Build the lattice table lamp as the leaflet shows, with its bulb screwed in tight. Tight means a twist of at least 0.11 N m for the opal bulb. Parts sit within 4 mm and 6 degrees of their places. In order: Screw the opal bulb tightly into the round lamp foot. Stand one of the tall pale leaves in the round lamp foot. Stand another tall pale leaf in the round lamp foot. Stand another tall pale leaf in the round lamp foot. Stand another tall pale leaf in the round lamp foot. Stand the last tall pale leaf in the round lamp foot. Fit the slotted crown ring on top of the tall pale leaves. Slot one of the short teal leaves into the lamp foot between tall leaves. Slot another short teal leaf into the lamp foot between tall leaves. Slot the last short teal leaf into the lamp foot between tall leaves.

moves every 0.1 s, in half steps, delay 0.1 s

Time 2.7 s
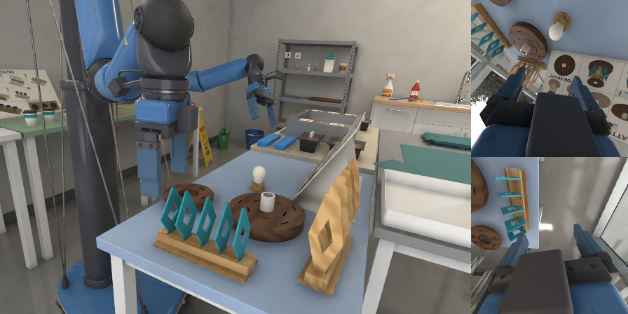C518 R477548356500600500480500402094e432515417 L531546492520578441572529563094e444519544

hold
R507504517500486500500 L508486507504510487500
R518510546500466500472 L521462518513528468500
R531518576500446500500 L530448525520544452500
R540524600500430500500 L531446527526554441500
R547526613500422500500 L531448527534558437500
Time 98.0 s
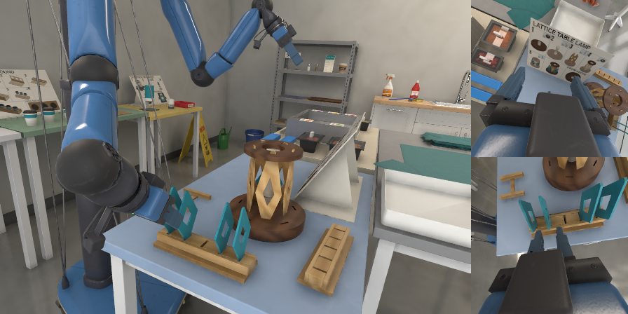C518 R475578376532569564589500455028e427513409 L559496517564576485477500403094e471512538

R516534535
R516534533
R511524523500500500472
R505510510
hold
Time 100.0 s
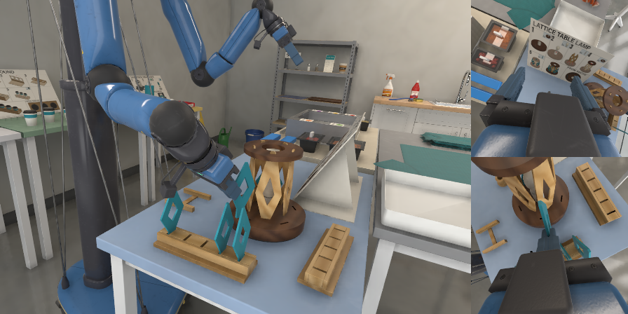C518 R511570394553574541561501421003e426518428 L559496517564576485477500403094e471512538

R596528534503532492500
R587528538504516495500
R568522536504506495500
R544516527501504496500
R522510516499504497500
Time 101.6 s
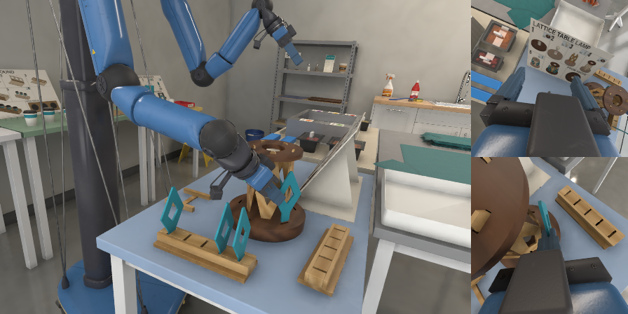C518 R534577404564569533546500411003e432517428 L559496517564576485477500403094e471512538

R500508500
R500510500
R499510502
R499510502
R500510500
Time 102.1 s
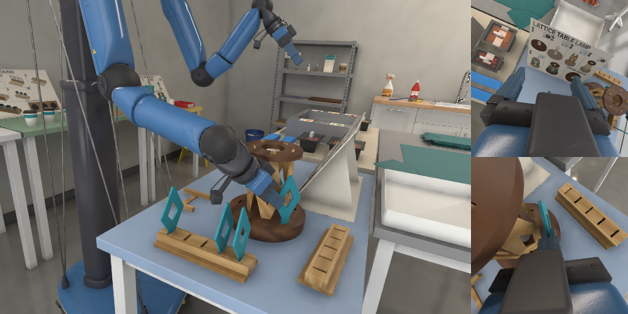C518 R534580404564569533546500411003e433517428 L559496517564576485477500403094e471512538

R498512499
R498512499
R500510500
R500510500
R500510500
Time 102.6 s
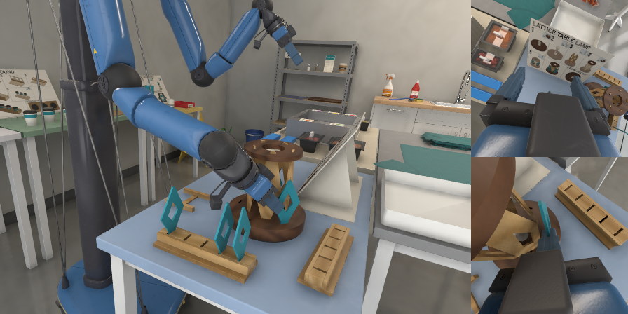C518 R534583404564569533546500411003e433517427 L559496517564576485477500403094e471512538

R500510500
hold
hold
R500502500499500502500
hold
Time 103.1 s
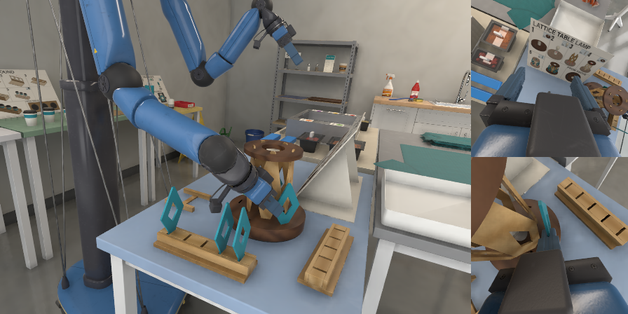C518 R534584404564569533546500411003e434516427 L559496517564576485477500403094e471512538

hold
R500500500500500500500
hold
hold
hold
R500500500500500500510
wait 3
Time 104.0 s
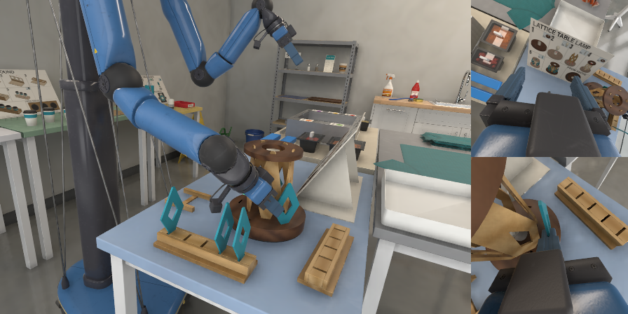C518 R534584404564569533546500411010e434517427 L559496517564576485477500403094e471512538

R500498500
R487486494
R473472487
R463462479500498500500
R461456472500492500500
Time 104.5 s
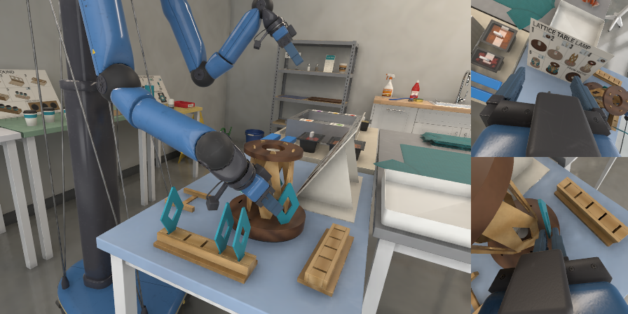C518 R530580402564569533546500411013e430518429 L560496517564576485477500403094e471512538

R458448456500482500500
R455440439500470500515
R456440424500462500500
R457446416500462500500
R457454409502464501500
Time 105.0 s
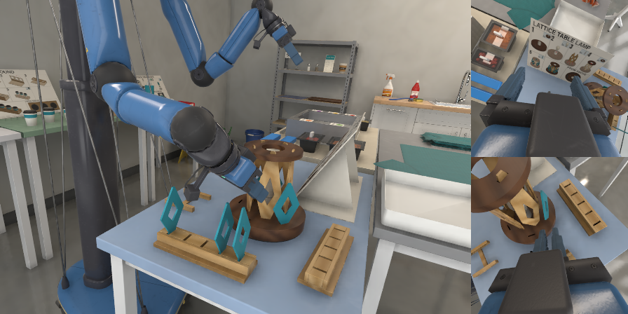C518 R518565387555569547566499425018e434514417 L559496517564576485477500403094e471512538

R457460408502464501500
R461464415499466502500
R464470425497470501500
R470478444499474502500
R479482463499478502500
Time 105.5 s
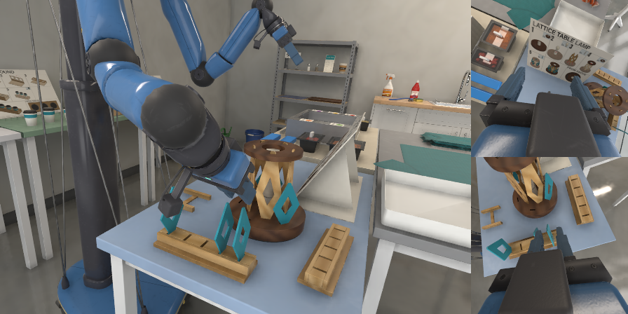C518 R507556364538569562585500448028e443501393 L559496517564576485477500403094e471512538

R490488480500486500500
hold
hold
R499500502
hold
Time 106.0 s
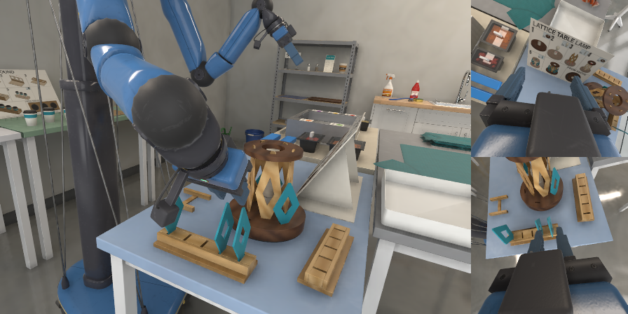C518 R505554361532569565589500455028e445497390 L559496517564576485477500403094e471512538

R498508499e499510502 L500506500e500508500
R500522500e499524502 L500522500e500522500
R500538500e499538502 L500538500e497536501
R500548500e500542500 L500548500e496544501
R501550498e501542498 L500550500e493546502
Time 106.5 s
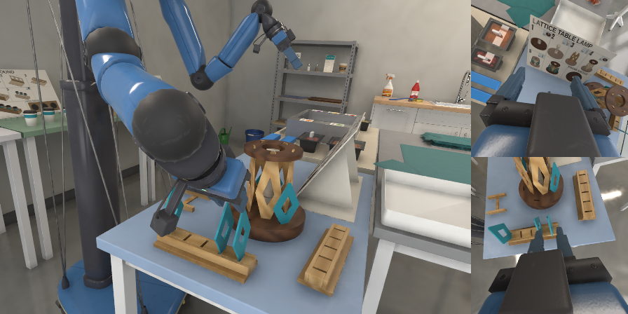C518 R505561361532569565589500455028e445504390 L559503517564576485477500403094e470519538

R501544498e500542500 L500544500e497544501
R500532500e499546504 L500534500e507540498
R499516502e498534506 L500516500e509524499
hold
hold
